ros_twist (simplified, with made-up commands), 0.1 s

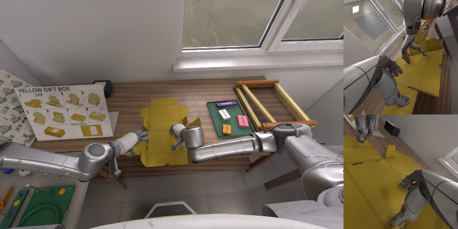R 496 -60 17, 1 1 -100, 94 34 1, 90, tips 10 -3 134, 25 102 136, 6 104 134, -11 105 131. L 429 125 90, 22 -14 -96, -68 68 -26, 69, tips 12 -8 134, 25 -94 135, 6 -94 135, -11 -94 131. Base. Camera 127 -5 702, 63 -5 -78, -8 -100 0

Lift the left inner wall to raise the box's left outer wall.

right_twist: {linear: {x: 0.000, y: 0.000, z: 0.000}, angular: {x: 0.00, y: 0.00, z: 0.00}}
right_gripper: {position: 0.087}
right_thumb: {thumb_x: 0.000, thumb_y: 0.000, thumb_z: 0.000}
right_index: {index_x: 0.000, index_y: 0.000, index_z: 0.000}
right_middle: {middle_x: 0.000, middle_y: 0.000, middle_z: 0.000}
right_ring: {ring_x: 0.000, ring_y: 0.000, ring_z: 0.000}
left_twist: {linear: {x: 0.017, y: 0.099, z: 0.000}, angular: {x: -0.25, y: -0.31, z: 0.60}}
left_gripper: {position: 0.070}
left_thumb: {thumb_x: 0.000, thumb_y: 0.000, thumb_z: 0.000}
left_index: {index_x: 0.000, index_y: 0.000, index_z: 0.000}
left_middle: {middle_x: 0.000, middle_y: 0.000, middle_z: 0.000}
left_ring: {ring_x: 0.000, ring_y: 0.000, ring_z: 0.000}
cmd_vel: {linear: {x: 0.000, y: 0.000}, angular: {z: 0.00}}
